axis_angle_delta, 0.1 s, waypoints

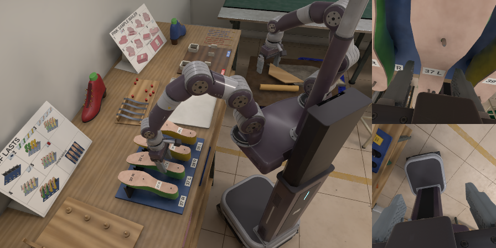R 321 -135 1110, 0 0 -100, 0 -100 0, 94. L 158 529 972, -13 -13 -98, 71 -71 0, 60. Base. Camera -467 724 1946, 60 -29 -75, -48 -88 -4

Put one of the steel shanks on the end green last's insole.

right position: 0.0 -0.1 0.0; rotation: 0.89 -0.46 -0.02 0.1
left position: -0.1 -0.1 0.1; rotation: 0.47 0.09 -0.88 0.7
base: 0.1 0.0 0.0
